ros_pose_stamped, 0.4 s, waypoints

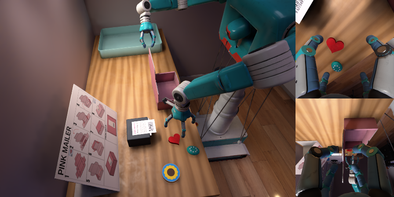R 546 -175 235, -3 64 -77, -72 53 46, 49, tips 0 -31 124, 32 0 123, 0 32 124, -32 0 123. L 451 315 104, -1 0 -100, 2 -100 0, 115, tips 0 64 123, 65 0 124, 0 -64 124, -64 0 124. Base. Camera 605 751 795, -2 -66 -75, -99 9 -6
right_pose: {position: {x: 0.5462, y: -0.1753, z: 0.2348}, orientation: {x: -0.371, y: 0.865, z: 0.316, w: 0.121}}
right_gripper: {position: 0.0494}
right_thumb: {thumb_x: 0.0000, thumb_y: -0.0313, thumb_z: 0.1236}
right_index: {index_x: 0.0316, index_y: 0.0000, index_z: 0.1231}
right_middle: {middle_x: 0.0000, middle_y: 0.0315, middle_z: 0.1235}
right_ring: {ring_x: -0.0318, ring_y: 0.0000, ring_z: 0.1230}
left_pose: {position: {x: 0.4513, y: 0.3147, z: 0.1039}, orientation: {x: -1.000, y: -0.011, z: 0.003, w: 0.001}}
left_gripper: {position: 0.1150}
left_thumb: {thumb_x: 0.0000, thumb_y: 0.0643, thumb_z: 0.1232}
left_index: {index_x: 0.0647, index_y: 0.0000, index_z: 0.1237}
left_middle: {middle_x: 0.0000, middle_y: -0.0642, middle_z: 0.1235}
left_ring: {ring_x: -0.0641, ring_y: 0.0000, ring_z: 0.1236}
base: {forward: 0.0000, left: 0.0000, turn_left: 0.000}

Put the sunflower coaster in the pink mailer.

right_pose: {position: {x: 0.5480, y: -0.1758, z: 0.2363}, orientation: {x: -0.380, y: 0.860, z: 0.316, w: 0.123}}
right_gripper: {position: 0.0497}
right_thumb: {thumb_x: 0.0000, thumb_y: -0.0314, thumb_z: 0.1236}
right_index: {index_x: 0.0319, index_y: 0.0000, index_z: 0.1232}
right_middle: {middle_x: 0.0000, middle_y: 0.0318, middle_z: 0.1236}
right_ring: {ring_x: -0.0314, ring_y: 0.0000, ring_z: 0.1235}
left_pose: {position: {x: 0.5033, y: 0.4537, z: 0.0961}, orientation: {x: -0.976, y: -0.216, z: 0.002, w: 0.002}}
left_gripper: {position: 0.1154}
left_thumb: {thumb_x: 0.0000, thumb_y: 0.0644, thumb_z: 0.1231}
left_index: {index_x: 0.0650, index_y: 0.0000, index_z: 0.1236}
left_middle: {middle_x: 0.0000, middle_y: -0.0645, middle_z: 0.1234}
left_ring: {ring_x: -0.0645, ring_y: 0.0000, ring_z: 0.1235}
base: {forward: 0.0001, left: 0.0000, turn_left: 0.000}
